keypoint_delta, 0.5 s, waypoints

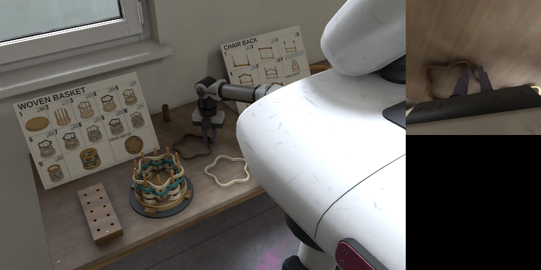R -11 793 1047, 1 100 -1, 97 -1 -26, 23. Base. Camera 813, -3 59 81, 100 5 0

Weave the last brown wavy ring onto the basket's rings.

R500504500522500494478501506
